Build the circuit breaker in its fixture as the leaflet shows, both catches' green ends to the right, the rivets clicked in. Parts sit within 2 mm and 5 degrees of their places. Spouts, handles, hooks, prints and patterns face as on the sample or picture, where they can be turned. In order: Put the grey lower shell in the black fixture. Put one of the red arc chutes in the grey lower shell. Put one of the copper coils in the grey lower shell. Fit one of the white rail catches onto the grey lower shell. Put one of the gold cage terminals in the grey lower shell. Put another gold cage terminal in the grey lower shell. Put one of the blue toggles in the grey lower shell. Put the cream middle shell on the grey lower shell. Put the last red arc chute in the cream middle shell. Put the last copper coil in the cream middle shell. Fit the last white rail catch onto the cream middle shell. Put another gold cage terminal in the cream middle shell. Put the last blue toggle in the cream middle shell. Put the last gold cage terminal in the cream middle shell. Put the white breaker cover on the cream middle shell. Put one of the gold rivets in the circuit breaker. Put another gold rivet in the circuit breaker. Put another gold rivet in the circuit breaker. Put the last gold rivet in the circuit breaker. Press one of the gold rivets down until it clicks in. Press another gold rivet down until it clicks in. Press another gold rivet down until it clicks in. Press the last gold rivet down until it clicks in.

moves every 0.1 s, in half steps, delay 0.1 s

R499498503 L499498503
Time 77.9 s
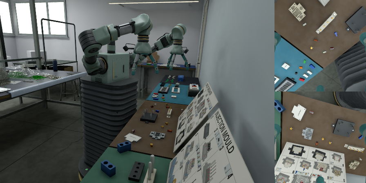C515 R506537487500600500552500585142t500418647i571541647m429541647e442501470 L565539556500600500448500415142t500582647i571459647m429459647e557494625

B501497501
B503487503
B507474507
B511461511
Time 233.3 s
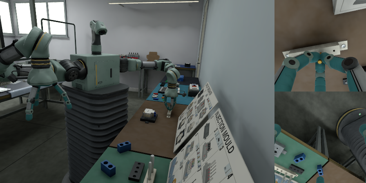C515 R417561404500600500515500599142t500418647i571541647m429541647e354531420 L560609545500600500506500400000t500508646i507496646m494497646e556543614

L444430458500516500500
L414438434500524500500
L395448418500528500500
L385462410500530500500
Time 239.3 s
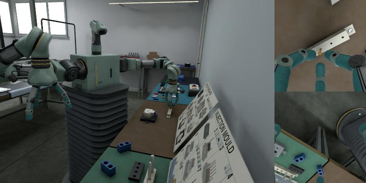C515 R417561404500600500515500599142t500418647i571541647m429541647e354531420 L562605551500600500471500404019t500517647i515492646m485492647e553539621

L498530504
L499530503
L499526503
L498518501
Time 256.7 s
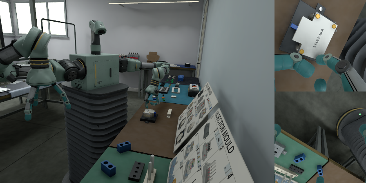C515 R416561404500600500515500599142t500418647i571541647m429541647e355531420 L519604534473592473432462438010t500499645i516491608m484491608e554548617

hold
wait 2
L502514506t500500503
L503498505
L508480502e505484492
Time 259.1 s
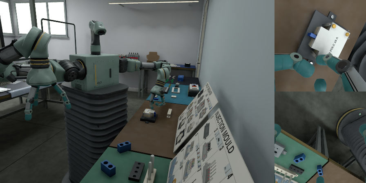C515 R416561404500600500515500599142t500418647i571541647m429541647e355531420 L528604531473592473432462437010t500499644i516491608m484491608e555547616

L500478496t500501503
L492470472
L481470441
L472482420t500500499
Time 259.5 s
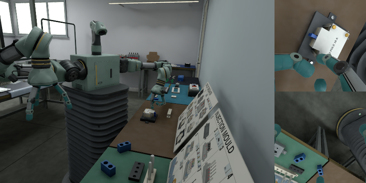C515 R417561404500600500515500599142t500418647i571541647m429541647e355531420 L528602530472593474432462437010t500501648i516491608m484491608e556546615

L472498416t500499499
L478512433
L488522463
L494528487
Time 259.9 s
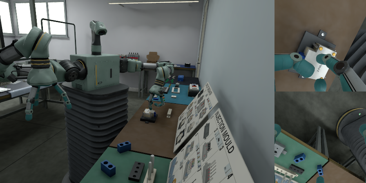C515 R416561404500600500515500599142t500418647i571541647m429541647e355531420 L524601518473593475432463437009t500500647i516491608m484491608e560546600

L498528501
L498526504
L499532503t500501500
L500534504
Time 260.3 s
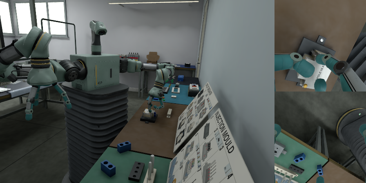C515 R416561404500600500515500599142t500418647i571541647m429541647e355531420 L523603515473593474432462437010t500499646i516491608m484491608e560548598

L500532504
hold
Lt500501501
L502530506
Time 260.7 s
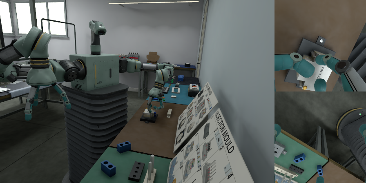C515 R416561404500600500515500599142t500418647i571541647m429541647e355531420 L523604515473592473432462437010t500499644i516491608m484491608e560549598

Lt500500502
L502526506t500501503
L502514506
L500498507t500500502
L495484508t500500503
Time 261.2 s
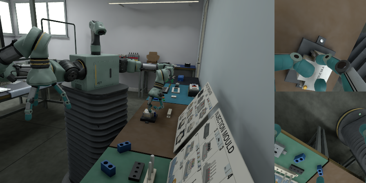C515 R416561404500600500515500599142t500418647i571541647m429541647e355531420 L523604515473592473432462437010t500499645i516491608m484491608e560549598

L482472509t500501503
L459472514
L441484519t500501500
L447506518t500500498
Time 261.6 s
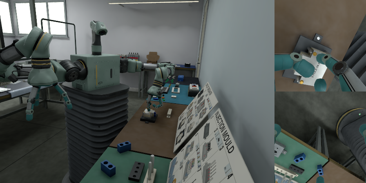C515 R417561404500600500515500599142t500418647i571541647m429541647e355531420 L520601516473593474432462437010t500501648i516491608m484491608e560547598

L467522512t500499498
L487528506e500512500
L498530504
L499528503
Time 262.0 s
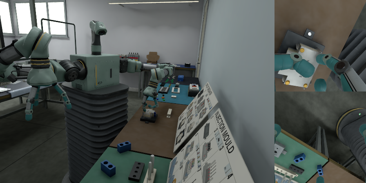C515 R416561404500600500515500599142t500418647i571541647m429541647e355531420 L515603518473593474432462437010t500499646i516491608m484491608e560549597

L500532504
L500532504
hold
hold
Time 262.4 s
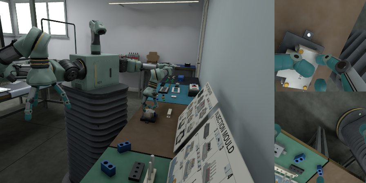C515 R416561404500600500515500599142t500418647i571541647m429541647e355531420 L514604518473592473432462438010t500499645i516491608m484491608e560549597

Lt500500502
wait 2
L502516506
L502502506t500500503
L503484505
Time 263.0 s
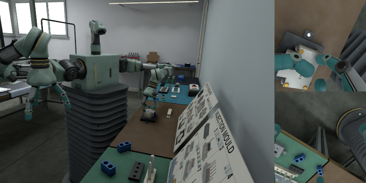C515 R416561404500600500515500599142t500418647i571541647m429541647e355531420 L514604518473592473432462438010t500499645i516491608m484491608e560549598

L504468502503500498500t500501503
L512456497509500492500
L524450489514500484500t500500499
L540454484523500476500
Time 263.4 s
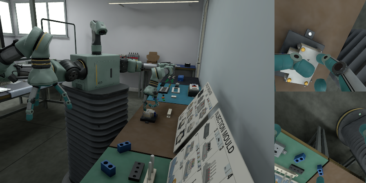C515 R417561404500600500515500599142t500418647i571541647m429541647e355531420 L516601518473593475432464436009t500500649i516491608m484491608e560547596

L552460478528500470500
L558464475532500468500
L556468476530500469500
L543470482523500473500
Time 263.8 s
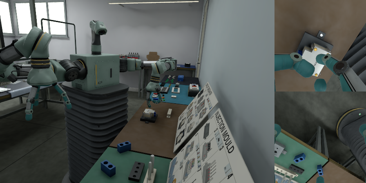C515 R416561404500600500515500599142t500418647i571541647m429541647e354531420 L523594515487598488428483433009t500500647i516491608m484491608e561536585

L530474490516500480500
L517482496
hold
hold
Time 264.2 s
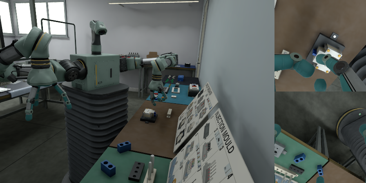C515 R416561404500600500515500599142t500418647i571541647m429541647e354531420 L529590512499600499427499432009t500500647i516491608m484491608e560528576

hold
hold
Lt500504501i501499504m499499504
Lt500524507i508495521m491495521
Lt500548508i529483537m471483537
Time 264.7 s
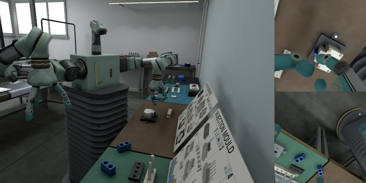C515 R416561404500600500515500599142t500418647i571541647m429541647e354531420 L530590512500600500427500432010t500500647i516490609m484491609e560527576

Lt500567501i543475534m457475534
Lt500558494i546474518m454474518
Lt500537491i530483503
Li514492498m485492498
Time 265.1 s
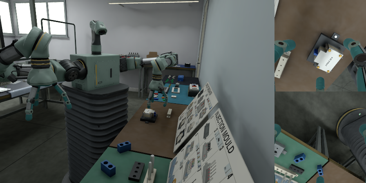C515 R416561404500600500515500599142t500418647i571541647m429541647e354531420 L530590512500600500427500432115t500566653i557467649m444467648e560527576

hold
Lt500502499i502499499
L497494507501500502500
L491488513502500503500
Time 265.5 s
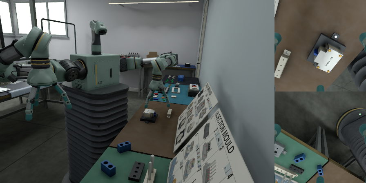C515 R416561404500600500515500599142t500418647i571541647m429541647e354531420 L530590512500600500427500432142t500582647i570459647m429460647e560527576

L480488525503498512500
L464494540506498520500
L451514553507496529500
L445538562509498532500
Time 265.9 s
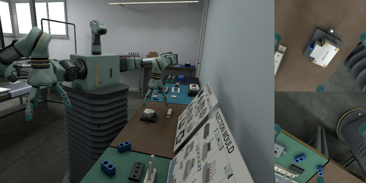C515 R416561404500600500515500599142t500418647i571541647m429541647e354531420 L526589516493600502428496431142t500582646i571459647m429459646e560528578

L449560557510498530500
L463572543507498522500
L477572524
L490562511
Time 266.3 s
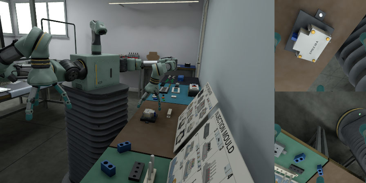C515 R416561404500600500515500599142t500418647i571541647m429541647e354531420 L518598524478597506430489430142t500582646i571459647m429459646e561536583

L496544505
L499524503
L499510503
hold
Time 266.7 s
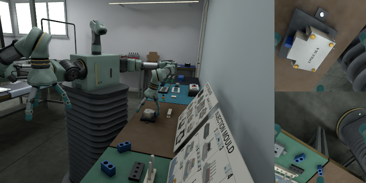C515 R416561404500600500515500599142t500418647i571541647m429541647e354531420 L518605525477597507430488430142t500582646i571459647m429459646e561542584

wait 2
L498498504
L494498506
L490500507
L490500507
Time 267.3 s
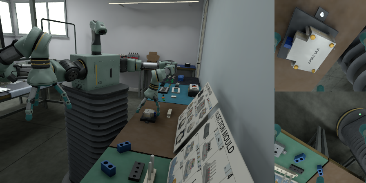C515 R416561404500600500515500599142t500418647i571541647m429541647e354531420 L517606525477597507430488430142t500582646i571459647m429459646e561543584

L490500507
L490500507
hold
hold
